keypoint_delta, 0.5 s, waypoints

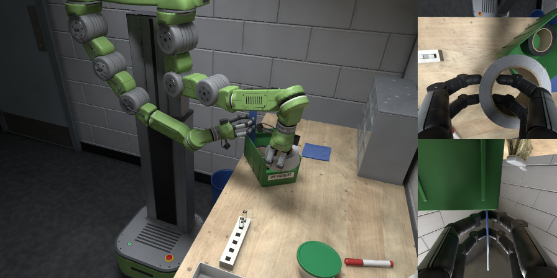R 185 624 1161, 93 -17 31, -31 6 95, 0, tips 18 -6 145, 18 6 146, -18 6 146, -18 -6 146. L 236 618 863, -2 98 18, 45 -15 88, 21, tips 20 21 130, 18 -16 131, -18 -18 129, -18 15 131. Camera 794, 1 52 85, 100 -1 0

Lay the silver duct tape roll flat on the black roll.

R499501501500501500501501500t500531479i500457463m500458465r500542466 L528496624481507467517499488t499481489i500531475m500527481r500472478
